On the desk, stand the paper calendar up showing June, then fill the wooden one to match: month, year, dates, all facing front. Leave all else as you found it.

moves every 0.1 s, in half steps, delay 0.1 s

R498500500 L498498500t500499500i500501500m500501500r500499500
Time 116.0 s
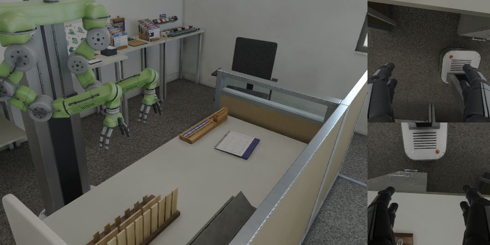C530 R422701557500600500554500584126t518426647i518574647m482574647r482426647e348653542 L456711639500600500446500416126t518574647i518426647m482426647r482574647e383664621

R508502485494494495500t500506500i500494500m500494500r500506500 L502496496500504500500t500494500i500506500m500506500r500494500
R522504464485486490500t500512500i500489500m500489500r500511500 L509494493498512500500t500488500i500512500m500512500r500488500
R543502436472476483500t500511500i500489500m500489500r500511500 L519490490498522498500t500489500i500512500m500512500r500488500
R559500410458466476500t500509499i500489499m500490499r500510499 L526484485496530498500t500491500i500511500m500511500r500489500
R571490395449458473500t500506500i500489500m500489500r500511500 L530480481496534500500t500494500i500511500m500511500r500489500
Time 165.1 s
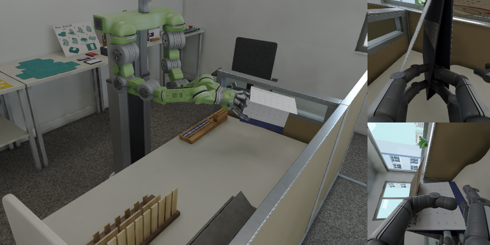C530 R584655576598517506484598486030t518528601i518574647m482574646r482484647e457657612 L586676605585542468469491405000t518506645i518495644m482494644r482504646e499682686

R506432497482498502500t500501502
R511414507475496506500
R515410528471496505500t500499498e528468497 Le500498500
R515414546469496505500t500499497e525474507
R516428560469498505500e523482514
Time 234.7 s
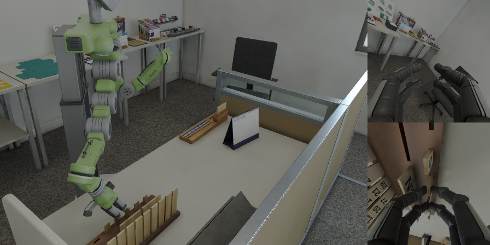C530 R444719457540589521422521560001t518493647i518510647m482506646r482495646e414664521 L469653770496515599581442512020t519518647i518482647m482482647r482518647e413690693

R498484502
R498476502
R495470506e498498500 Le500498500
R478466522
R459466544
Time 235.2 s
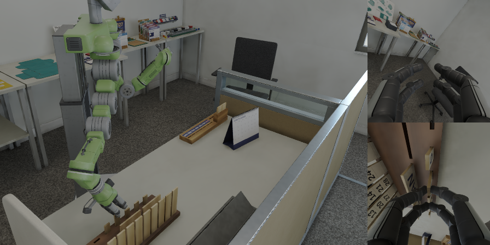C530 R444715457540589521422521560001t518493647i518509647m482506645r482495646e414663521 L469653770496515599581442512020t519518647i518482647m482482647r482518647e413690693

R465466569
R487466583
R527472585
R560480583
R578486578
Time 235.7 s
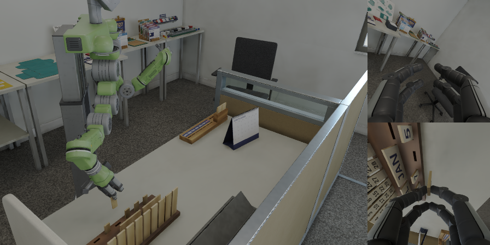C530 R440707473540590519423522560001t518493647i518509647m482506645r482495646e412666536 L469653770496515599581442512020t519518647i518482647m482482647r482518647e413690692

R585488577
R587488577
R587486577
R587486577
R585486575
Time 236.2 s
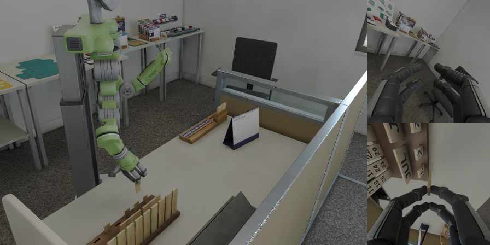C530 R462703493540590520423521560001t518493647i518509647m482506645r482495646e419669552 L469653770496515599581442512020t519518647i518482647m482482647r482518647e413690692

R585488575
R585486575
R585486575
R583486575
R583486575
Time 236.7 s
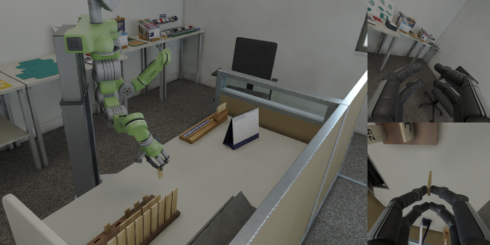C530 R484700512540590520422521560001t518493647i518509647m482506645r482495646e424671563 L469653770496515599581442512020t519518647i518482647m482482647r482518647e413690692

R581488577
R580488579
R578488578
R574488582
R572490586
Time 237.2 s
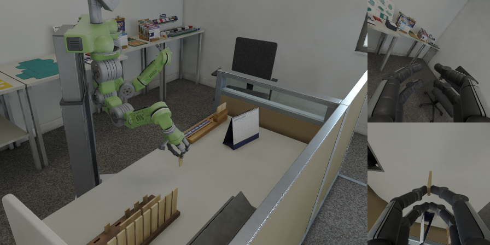C530 R506697532540590520422521560001t518493647i518509647m482506645r482495646e431672569 L469653770496515599581442512020t519518647i518482647m482482647r482518647e413690692

R567492589
R563492591
R557494594502500500500
R554496598
R550498602
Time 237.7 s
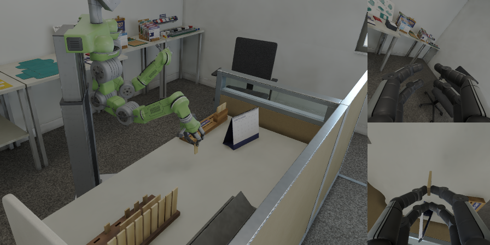C530 R523696556539590520422520560001t518493647i518509647m482506645r482495646e437672575 L469653770496515599581442512020t519518647i518482647m482482647r482518647e413690692

R546498603
R540500605
R535500606
R529502608
R525504609
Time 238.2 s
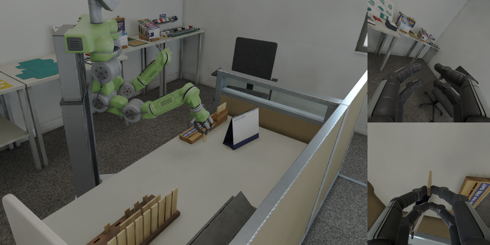C530 R535696583539590521422520560001t518493647i518509647m482506645r482495646e442673583 L469653771496515599581442512020t519518647i518482647m482482647r482518647e413690692

R521504609i500480490
R517506610
R515506610
R515508610
R515508610
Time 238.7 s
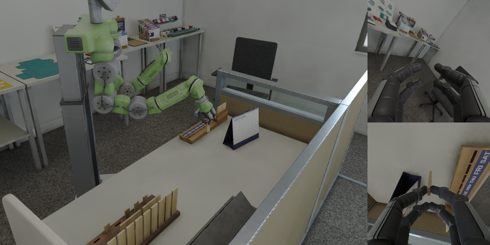C530 R541698611539590520422520560001t518493647i518509647m482506645r482495646e446673593 L469653771496515599581442512020t519518647i518482647m482482647r482518647e412690692

R513508612
R513506610
R513506610
R513506610
R513508610
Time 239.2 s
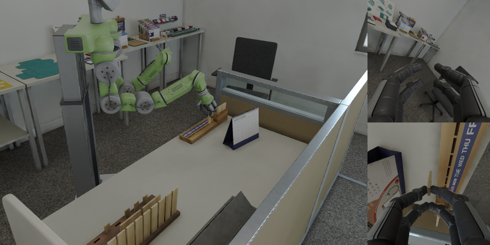C530 R545700641539590521422520560001t518493647i518509647m482506645r482495646e452671604 L469653771496515599581442512020t519518647i518482647m482482647r482518647e412690692

R515508610
R515506610
R515506610
R513508608
R517510604
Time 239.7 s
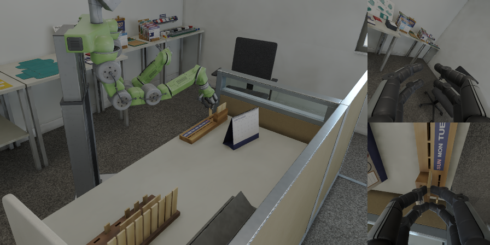C530 R549703670539590520422520560001t518493647i518509647m482506645r482495646e459664619 L469653771496515599581442512020t519518647i518482647m482482647r482518647e412690692

R522516595
R532530562
R538540526
R530532503
R519516496
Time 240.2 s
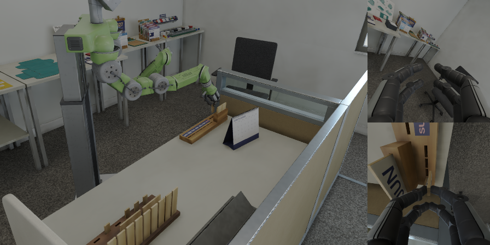C530 R556709690539590520422520560001t518493647i518509647m482506645r482495646e468654632 L469653771496515599581442512020t519518647i518482647m482482647r482518647e412690692

R507506495
hold
hold
hold
hold
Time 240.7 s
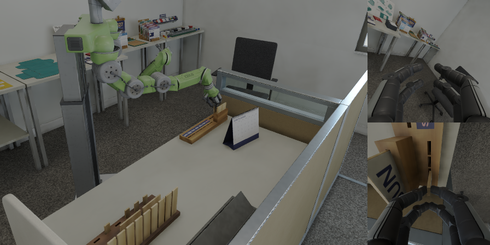C530 R558712690539590521422520560001t518493647i518509647m482506645r482495646e470654633 L469653771496515599581442512020t519518647i518482647m482482647r482518647e412690692

hold
R499498494
R499498494
R499498494
hold
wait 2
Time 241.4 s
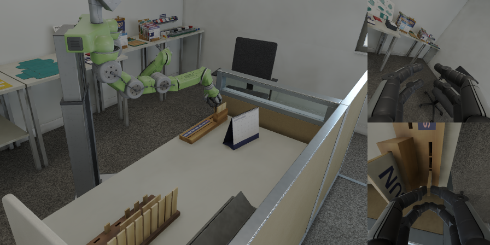C530 R558712690539590521422520560001t518493647i518509647m482506645r482495646e470654632 L469653771496515599581442512020t519518647i518482647m482482647r482518647e412690692

R498500498
R500502496
R500504496
hold
R498504498
R498504498
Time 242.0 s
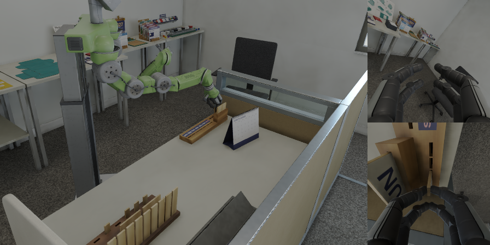C530 R559713689539590521422520560001t518493647i518509647m482506645r482495646e470654632 L469653771496515599581442512020t519518647i518482647m482482647r482518647e412690692

R498508496502500502500
R500506496504500504500
R500508496504500504500
R501508494504500504500
R501508494504500504500
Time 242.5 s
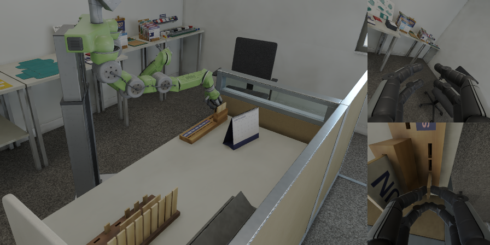C530 R559716689537590522422517560001t518493647i518509647m482506645r482495646e472653632 L469653771496515599581442512020t519518647i518482647m482482647r482518647e412690692

R500506496504500502500
R498508496504500502500
R498508496504500504500
hold
hold
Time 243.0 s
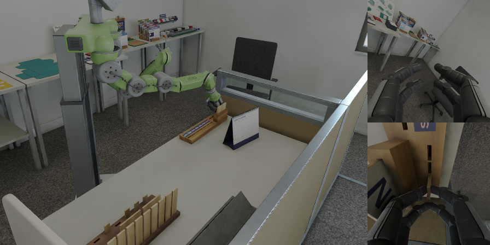C530 R559718689534591525421512561001t518493647i518509647m482506645r482495646e473653631 L469653771496515599581442512020t519518647i518482647m482482647r482518647e412690692

R498500498497500494500t500511495i500481491m500486493r500514493
R496500500491500487500t500505498i500491496m500494497r500507497
R492500501487500485500t500499500i500501500m500501500r500499500
R492496503487500485500
R492486503491500487500t500499500i500502500m500501500r500498500
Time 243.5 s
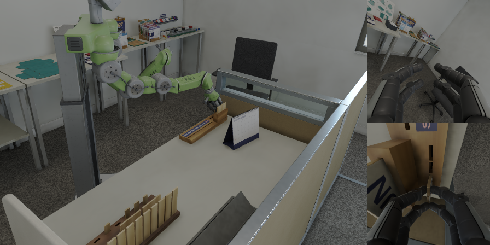C530 R559718689541589520423522559003t518491647i518510647m482507646r482494646e471655632 L469653771496515599581442512020t519518647i518482647m482482647r482518647e412690692

R487474507495500491500t500499500i500502500m500502500r500498500
R481462510496500496500t500497499i500504500m500503500r500497500
R475454511t500492499i500508500m500509500r500491500
R481430494i500506499r500491500
R490416465t500495500i500504500
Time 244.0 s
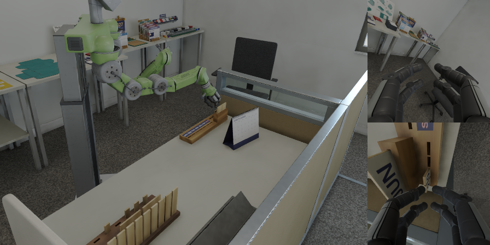C530 R555709691546588516424529558015t518484647i518516647m482513646r482488646e466657634 L469653771496515599581442512020t519518647i518482647m482482647r482518647e412690692

R495428427t500499500m500503501
R496458399m500502501
R494482385
R494490381
R492496379500500502500
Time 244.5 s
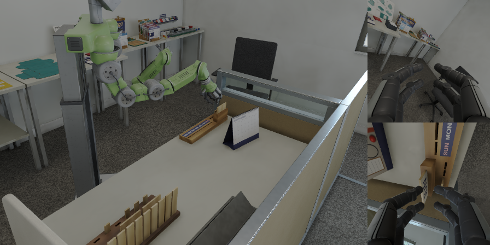C530 R554697670546587516424529558021t518482647i518518647m482518647r482483646e462660623 L469653771496515599581442512020t519518647i518482647m482482647r482518647e412690692

R494496379
R494496381502502502500r500499501
R494496381
R492496381500500502500r500499500
R492496381
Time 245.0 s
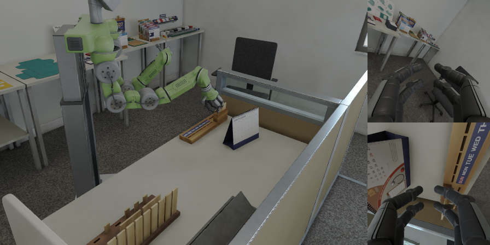C530 R553696640545588517424527559021t518482647i518518647m482518647r482482647e456667607 L469653771496515599581442512020t519518647i518482647m482482647r482518647e412690692

R492494383500500502500
R494494385
R494494385
R492496383
R490496382500500502500
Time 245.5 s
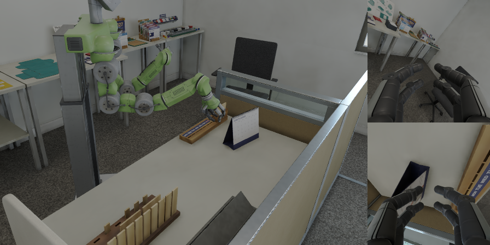C530 R551694610544588518424527559021t518482647i518518647m482518647r482482646e453669594 L469653771496515599581442512020t519518647i518482647m482482647r482518647e412690692

R488496384
R482496386
R477498387
R471500388
R465502390502500502500
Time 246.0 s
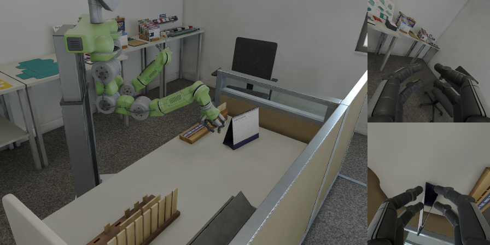C530 R548694580544588518423526559021t518482647i518518647m482518647r482482646e451669583 L469653771496515599581442512020t519518647i518482647m482482647r482518647e412690692

R459504393
R454504395
R448506396
R442506400
R437510405500500502500
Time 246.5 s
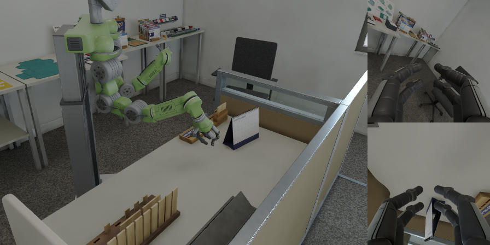C530 R536695552543588519423524559021t518482647i518518647m482518647r482482646e446669573 L469653770496515599581442512020t519518647i518482647m482482647r482518647e412690692

R433512407
R427512410
R422512416
R420514419500502502500
R418516421
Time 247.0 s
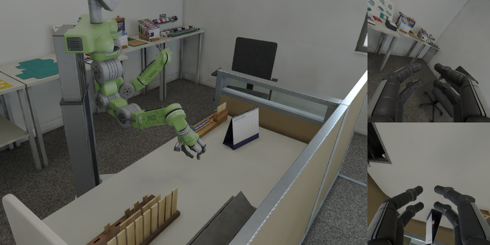C530 R518699528542589520423524559021t518482647i518518647m482518647r482482646e439670565 L469653770496515599581442512020t519518647i518482647m482482647r482518647e412690692

R415516423500500502500
R413516425
R413516427
R413516427500500502500
R413518427
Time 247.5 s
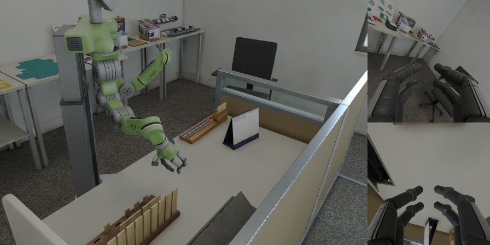C530 R496703508542589520423523559021t518482647i518518647m482518647r482482646e431670558 L469653770496515599581442512020t519518647i518482647m482482647r482518647e413690692

R413518427
R411516427500500502500
R413516427
R415516427
R419518431
